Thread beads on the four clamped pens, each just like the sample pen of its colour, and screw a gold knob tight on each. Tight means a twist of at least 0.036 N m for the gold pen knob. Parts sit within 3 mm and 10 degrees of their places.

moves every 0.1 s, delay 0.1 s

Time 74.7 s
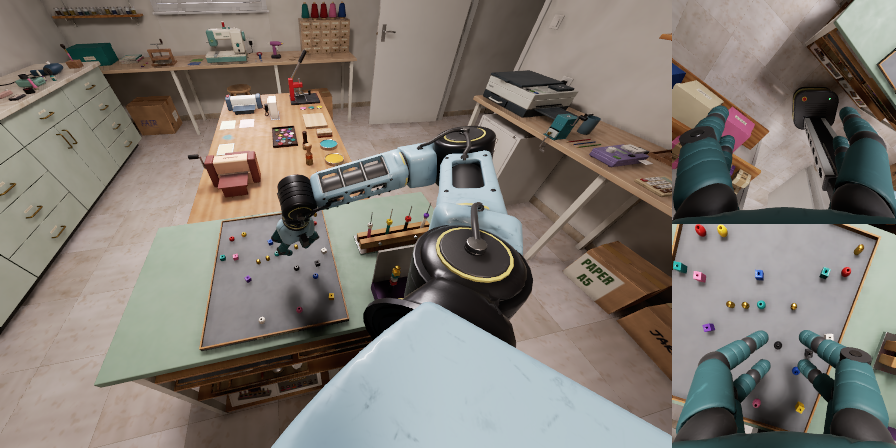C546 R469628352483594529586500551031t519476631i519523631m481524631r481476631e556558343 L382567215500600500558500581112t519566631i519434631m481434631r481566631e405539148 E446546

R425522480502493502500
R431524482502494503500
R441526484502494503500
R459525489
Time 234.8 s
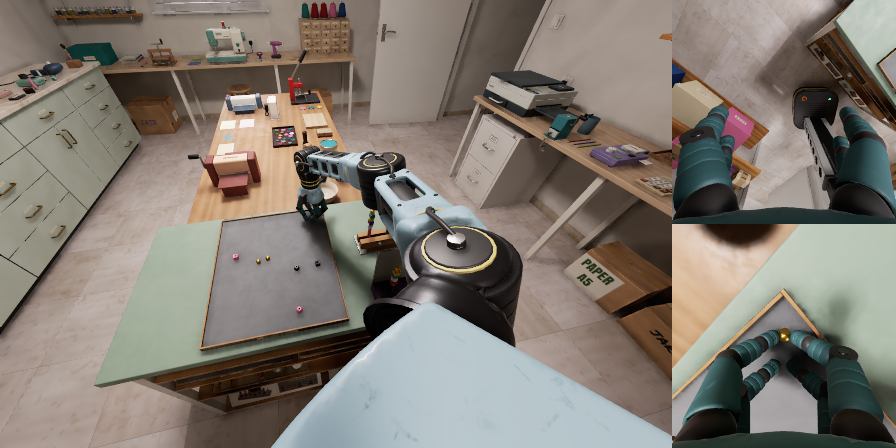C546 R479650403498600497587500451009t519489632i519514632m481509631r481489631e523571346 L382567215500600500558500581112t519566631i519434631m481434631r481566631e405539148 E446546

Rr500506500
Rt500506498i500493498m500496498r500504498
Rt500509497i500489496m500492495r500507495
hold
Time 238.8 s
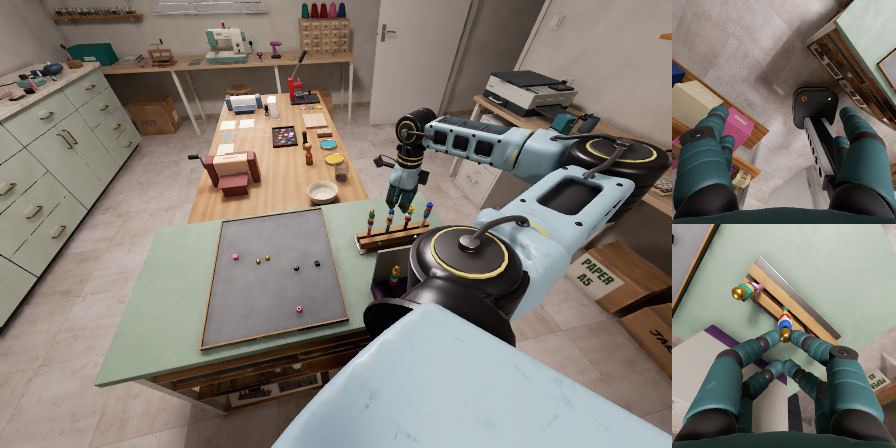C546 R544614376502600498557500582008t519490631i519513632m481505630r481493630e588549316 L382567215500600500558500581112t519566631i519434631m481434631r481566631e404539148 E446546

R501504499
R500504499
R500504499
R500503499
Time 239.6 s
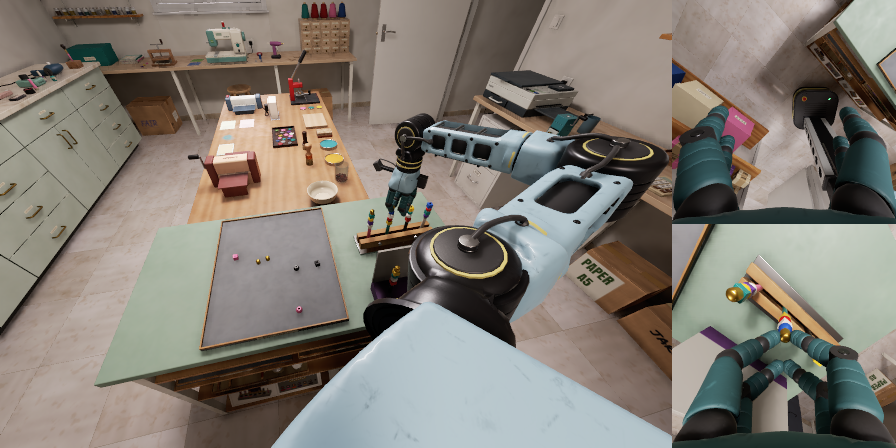C546 R544617376502600498557500582008t519490631i519513632m481505630r481493630e588549316 L382567215500600500558500581112t519566631i519434631m481434631r481566631e404539148 E446546

hold
hold
R500500498500509500500
R499501497500519500500
R497501496500532500500
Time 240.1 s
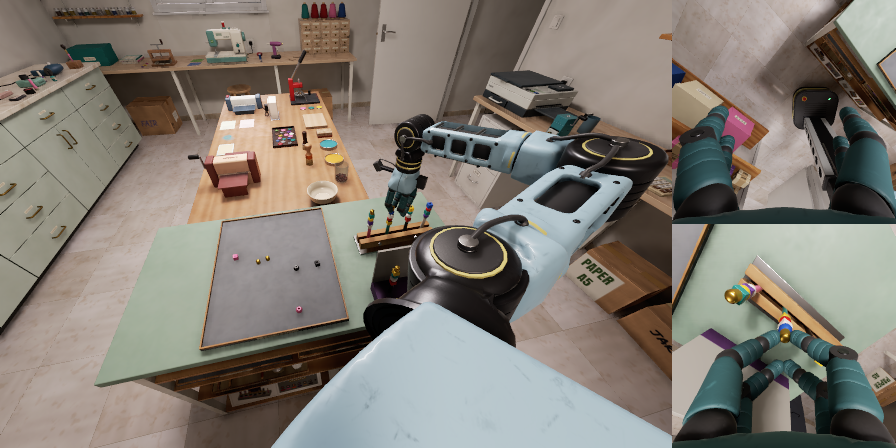C546 R544617376502600498561500579008t519490631i519513631m481505630r481493630e588549316 L381567215500600500558500581112t519566631i519434631m481434631r481566631e404539148 E446546

R495500495500543500500e500500500
R493500495500554500500e499503502
R492500497500561500500e499502502
R491500498500565500500e498501503
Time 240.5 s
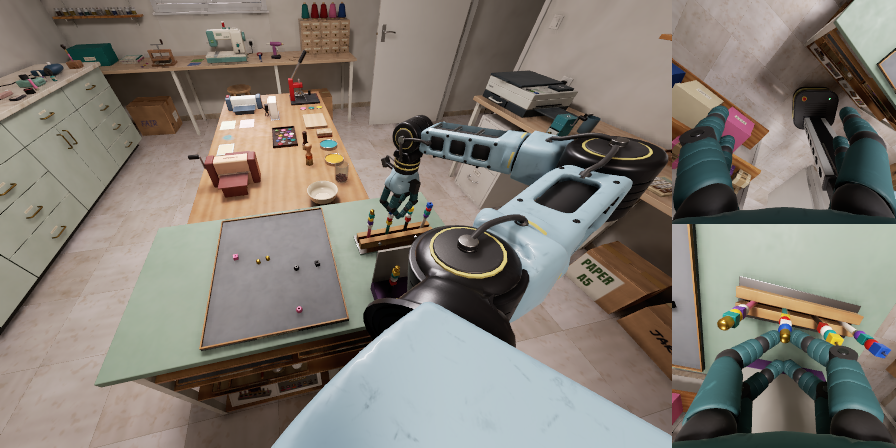C546 R542617375501600497593500536007t519490631i519513631m481505630r481493630e588549316 L382567215500600500558500581112t519566631i519434631m481434631r481566631e404540148 E446546

R490500500500567500500e498500503
R491500502500568500500e496501506
R492500504499567500500e496501506
R493500506500567501500e496501506
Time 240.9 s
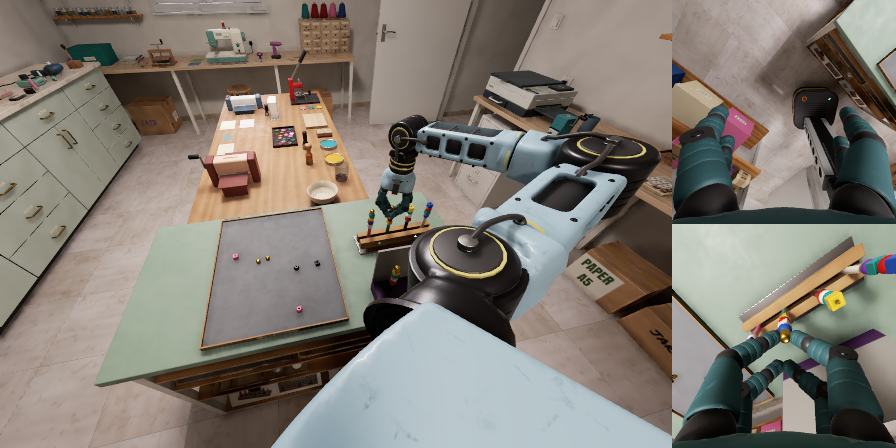C546 R538617375499600497591500458007t519490631i519513631m481505630r481493630e587549318 L382567215500600500558500581112t519566631i519434631m481434631r481566631e404540148 E446546

R495500507500567501500e497500504
R496500508500567500500e497499504
R498500509500567500500e496499505
R500500510500567500500e497499504
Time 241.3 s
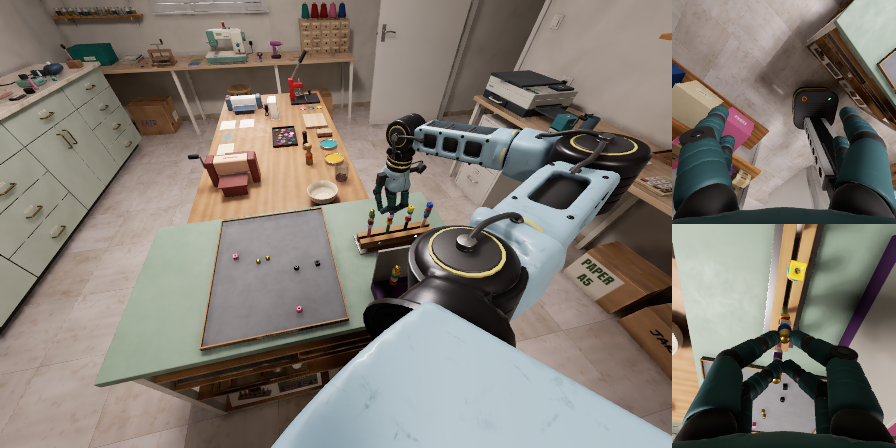C546 R536617378497600499532500405007t519490631i519513631m481505630r481493630e586549319 L382566215500600500558500581112t519566631i519434631m481434631r481566631e404539148 E446546

R503500509500568500500e498500503
R505500509500568500500e498500503
R507500508500567500500e498500503
R508500506500567500500e500500500
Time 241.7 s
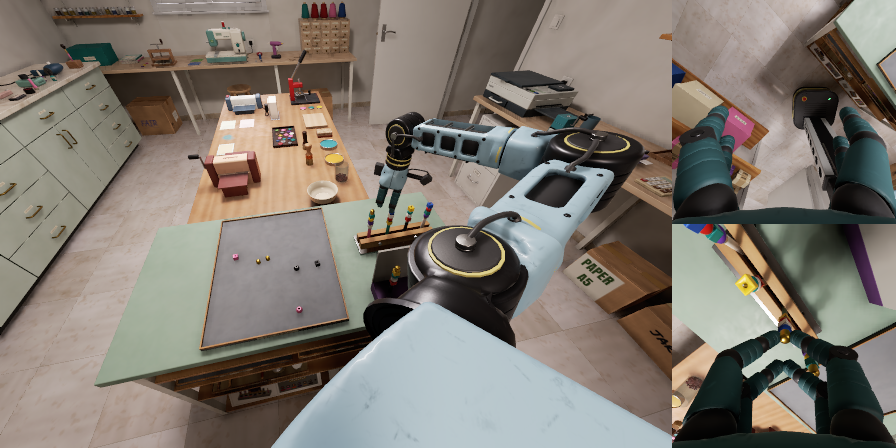C546 R537617381497600502452500412007t519490631i519513631m481505630r481493630e585549321 L382567215500600500558500581112t519566631i519434631m481434631r481566631e405539148 E446546

R509500505500567500500
R511500503500567501500
R511500501500566500500
R510500499500562500500e502498497
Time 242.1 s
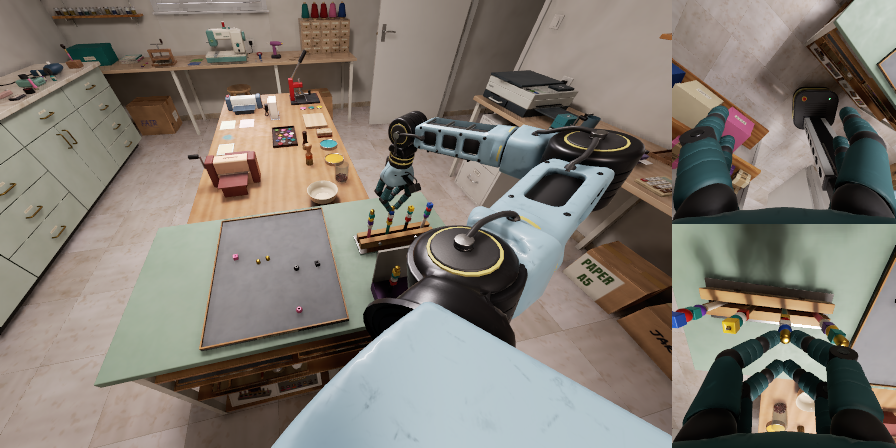C546 R540617383499600503403500475007t519490631i519513632m481505630r481493630e585549321 L382567215500600500558500581112t519566631i519434631m481434631r481566631e405539148 E446546

R509500497500556500500e502499497
R507500497500545500500e503501496
R506500497500534500500
R503500497500520500500
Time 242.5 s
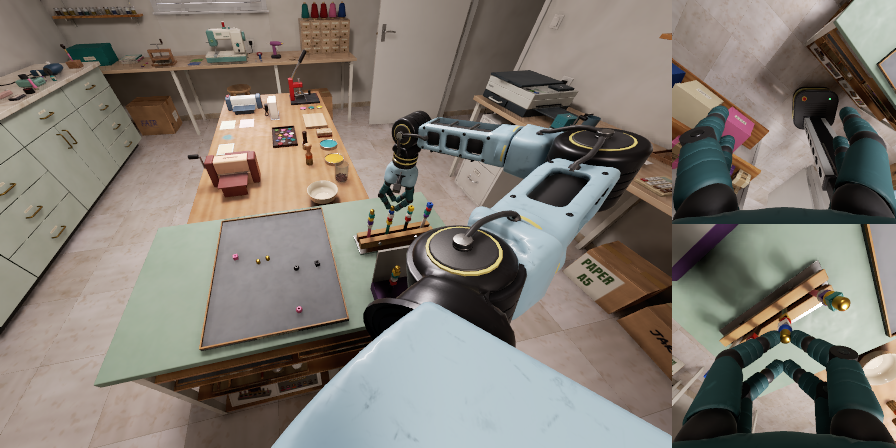C546 R543617383501600503407500538007t519490631i519513632m481505630r481493630e585548320 L382566215500600500558500581112t519566631i519434631m481434631r481566631e404539148 E446546

R502500498
hold
hold
hold
R500500499500498500500t500503499i500494498m500497499r500503499
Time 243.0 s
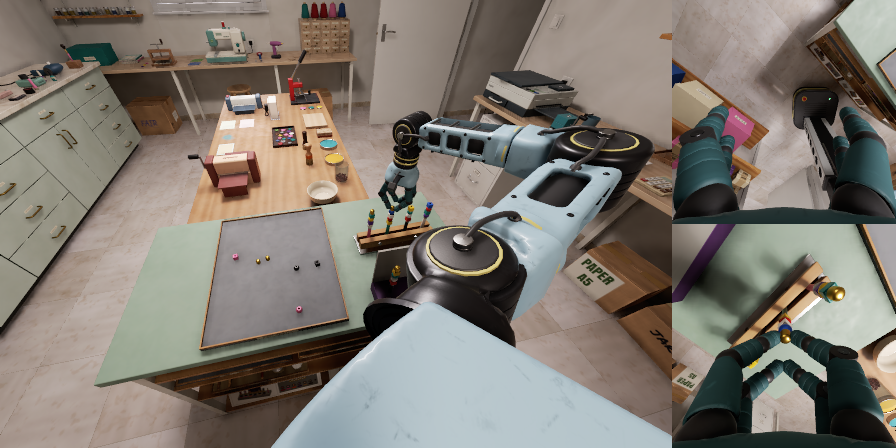C546 R543617383501600503413500549007t519490631i519513632m481505630r481493630e586548319 L382566215500600500558500581112t519566631i519434631m481434631r481566631e404539148 E446546

R500500499500495500500t500499500i500499500m500499500r500499500
R499500500500488500500t500498500i500502500m500502500r500498500
R497500500501479500500t500496500i500504500m500504500r500496500
R495499500501467500500t500493500i500506499m500509500r500493500
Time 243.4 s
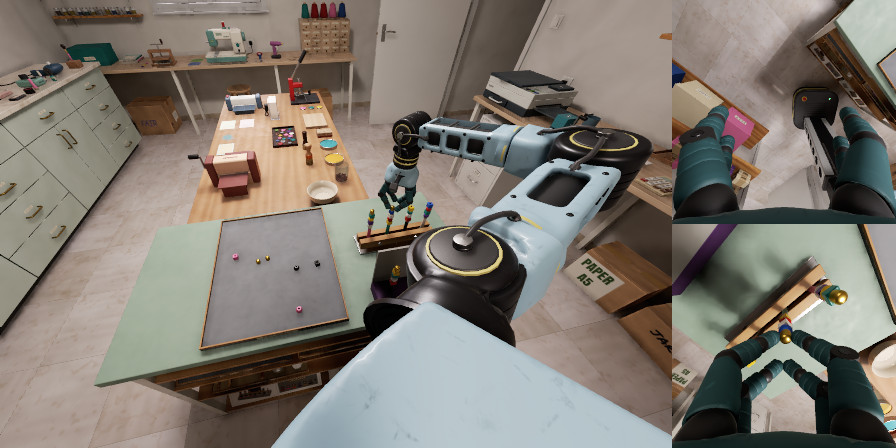C546 R543617383501600503409500541011t519488631i519515632m481507631r481491631e585548319 L382566215500600500558500581112t519566631i519434631m481434631r481566631e404539148 E446546

R493499500501455500500t500495500m500509500r500493500
R492499499500444500500i500500499e499503502
R490499498500437500500i500498500e499504502
R490499496500433500500m500502500e499504502
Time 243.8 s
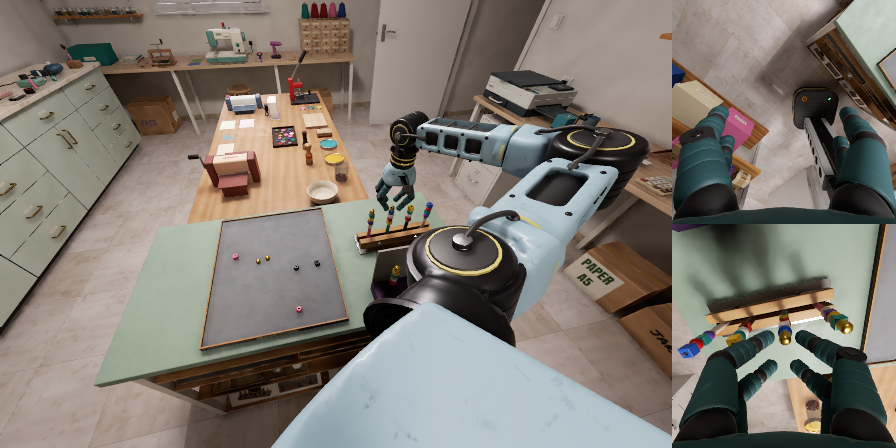C546 R540617383499600503401500486020t519483631i519519631m481515631r481484631e585548320 L382566215500600500558500581112t519566631i519434631m481434631r481566631e404539148 E446546

R491499494500431500500e500501500
R493499492501431500500e501501499
R494499490501431500500e501502499
R496498489500431500500e501501499
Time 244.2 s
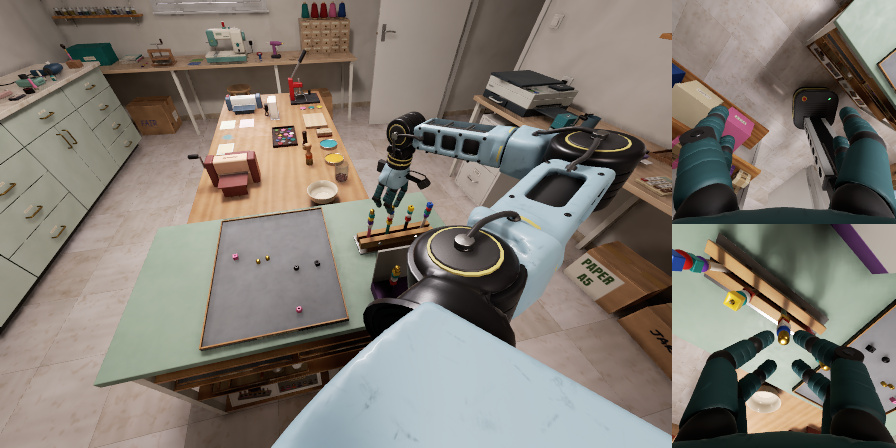C546 R537617381497600502443500418019t519483631i519517631m481517631r481484631e585549320 L382566215500600500558500581112t519566631i519434631m481434631r481566631e404539148 E446546

R498499489500430500500e503501496
R501499489500430500500e503500496
R503499489500431500500e502500497
R505499489500431500500e503501496
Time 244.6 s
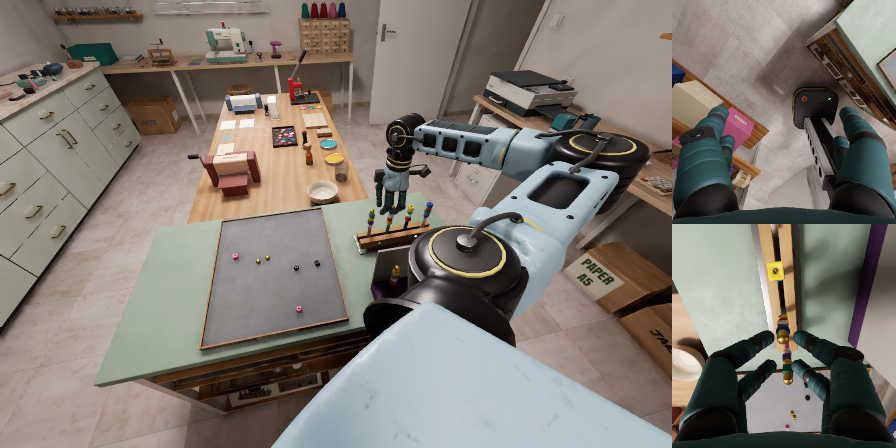C546 R536617378496600499524500403019t519483631i519517631m481517631r481484631e586549319 L382566215500600500558500581112t519566631i519434631m481434631r481566631e404539148 E446546

R507499490500431500500
R508499492500430500500
R509499494500431500500
R510499496500431500500e502500497
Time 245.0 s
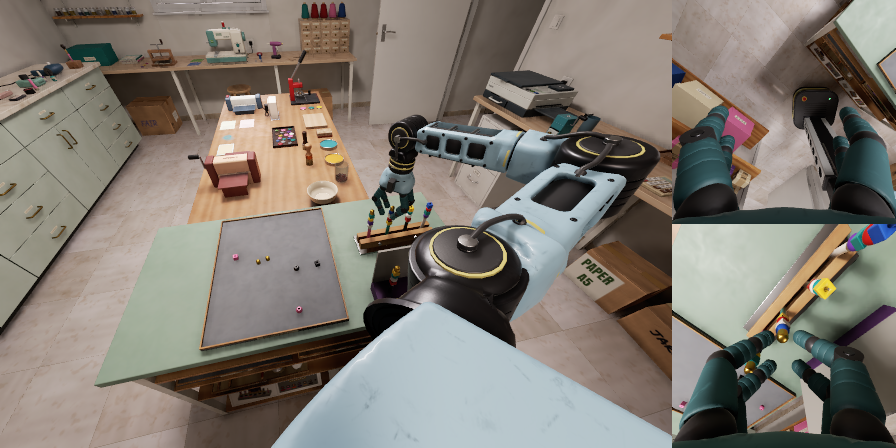C546 R539617375498600497588500453019t519483631i519517631m481517631r481484631e587549318 L382567215500600500558500581112t519566631i519434631m481434631r481566631e404539148 E446546

R511499498500431500500e502502497
R511499500500430500500e502502497
R511499503500430500500e502500497
R510499505500431500500e501502499
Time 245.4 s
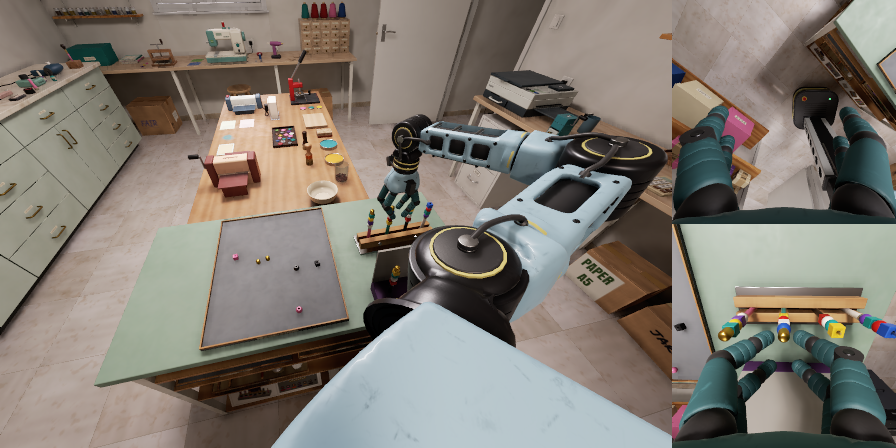C546 R542617374501600497594500535019t519483631i519517631m481517631r481484631e588549317 L382566215500600500558500581112t519566631i519434631m481434631r481566631e404539148 E446546

R508499506500431500500
R506500508500431500500
R504500509500431500500
R503499509500436500500e499502502
